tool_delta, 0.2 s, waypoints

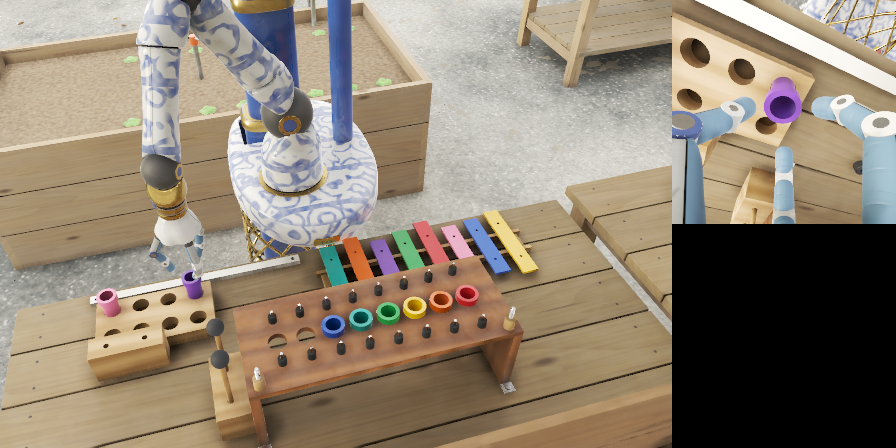R -343 914 893, 0 100 0, 99 0 14, 56, tips 0 -36 146, 31 18 147, -31 18 146. Base. Camera 1040, -2 67 74, 100 3 0

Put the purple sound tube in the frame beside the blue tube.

R499500518500500500497t500502500i498499500m502499500 B500500500
